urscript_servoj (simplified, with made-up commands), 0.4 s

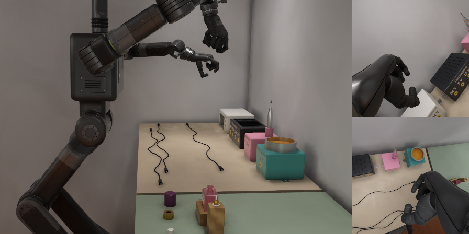R joints 124 20 -92 87 -72 100 -68, 432 -24 430, -25 38 -89, 67 -60 -45, 18, tips 17 23 106, 17 68 107, 6 43 74, -10 40 66, -22 39 60. L joints -5 89 10 120 67 -31 18, 478 355 302, 48 -6 -87, -81 36 -47, 18, tips 17 -23 106, 17 -68 107, 6 -43 74, -10 -40 66, -21 -39 60. Torso joints 332. Base. Camera 248 -1657 484, 3 98 -19, 100 -3 1
right: servoj([2.1587, 0.3559, -1.6004, 1.5179, -1.2489, 1.7368, -1.1829])
right: rq_move(208)
right: set_thumb([0.017, 0.023, 0.106])
right: set_index([0.017, 0.068, 0.107])
right: set_middle([0.006, 0.043, 0.074])
right: set_ring([-0.010, 0.040, 0.066])
right: set_little([-0.022, 0.039, 0.060])
left: servoj([-0.0857, 1.5492, 0.1661, 2.1013, 1.1658, -0.5460, 0.3197])
left: rq_move(208)
left: set_thumb([0.017, -0.023, 0.106])
left: set_index([0.017, -0.068, 0.107])
left: set_middle([0.006, -0.043, 0.074])
left: set_ring([-0.010, -0.040, 0.066])
left: set_little([-0.021, -0.039, 0.060])
set_torso([0.332])
set_base([0.000, 0.000, 0.0000])

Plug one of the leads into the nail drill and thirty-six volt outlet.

right: servoj([2.0960, 0.3876, -1.6942, 1.5519, -1.1682, 1.7227, -0.8693])
right: rq_move(212)
right: set_thumb([0.017, 0.025, 0.105])
right: set_index([0.018, 0.062, 0.105])
right: set_middle([0.006, 0.043, 0.073])
right: set_ring([-0.010, 0.041, 0.064])
right: set_little([-0.021, 0.040, 0.059])
left: servoj([-0.1517, 1.1533, -0.0768, 2.0686, 0.7792, -0.1492, 0.0306])
left: rq_move(218)
left: set_thumb([0.017, -0.027, 0.105])
left: set_index([0.018, -0.060, 0.104])
left: set_middle([0.006, -0.043, 0.072])
left: set_ring([-0.010, -0.040, 0.064])
left: set_little([-0.021, -0.040, 0.058])
set_base([0.000, 0.000, -0.0001])
